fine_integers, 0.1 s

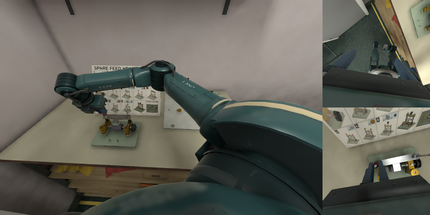R 579 -107 974, 30 -29 -91, -70 -71 -1, 14. L 305 177 1165, 0 0 -100, 0 -100 0, 110. Base. Head -42 40. Camera 92 -57 1328, 57 -51 -64, -67 -74 0
57886,-10661,97378,27011,-11139,5990,1414,30505,17726,116454,31401,35,11,11000,0,0,0,-7348,6970

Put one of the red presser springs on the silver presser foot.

57890,-10662,97143,27010,-11137,5998,49,30501,17733,116453,31400,35,11,11000,-11,-11,-4,-7322,6977
